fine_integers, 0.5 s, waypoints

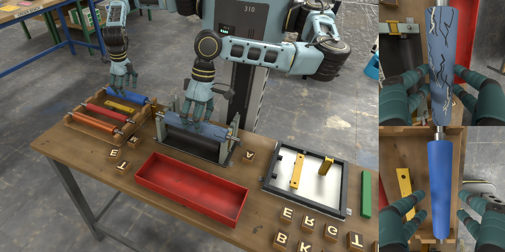R 379 -366 890, 0 0 -100, -100 -2 0, 51, tips 19 -34 131, 19 33 131, -19 33 131, -19 -33 131. L 547 39 991, 29 0 -96, 96 0 29, 32, tips 18 24 130, 19 -25 131, -19 -25 131, -19 24 131. Base. Camera 1025 273 1469, -65 -35 -67, -46 89 -1
37948,-36624,89006,22414,-22012,-12,5102,1889,-3372,13138,1857,3350,13096,-1857,3349,13111,-1857,-3350,13097,54661,3873,99105,20674,20634,3086,3240,1850,2370,13012,1857,-2490,13145,-1857,-2456,13122,-1857,2414,13098,0,0,0

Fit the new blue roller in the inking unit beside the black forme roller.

37923,-36613,88988,22354,-22117,112,5162,1887,-3368,13142,1857,3359,13096,-1857,3389,13112,-1857,-3378,13095,64736,6879,93362,21201,21046,2246,1867,1852,-1169,11053,1857,2633,9411,-1857,2584,9455,-1857,-2632,9495,13,-18,0
